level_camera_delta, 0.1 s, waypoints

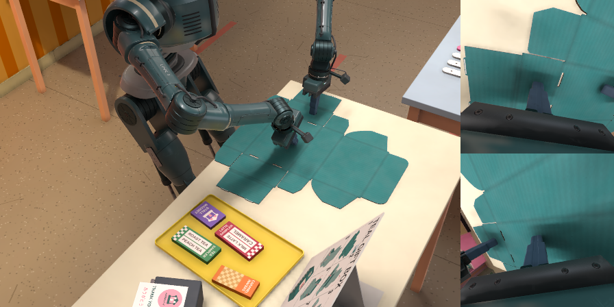R 159 1162 1319, 27 88 40, -47 48 -74, 0. L 235 1164 1468, -8 98 -16, -54 -18 -82, 0. Base. Camera 1179, -2 68 74, 100 3 0

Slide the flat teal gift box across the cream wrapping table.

R497506502500500502501 L498505502501501501500 B500500500
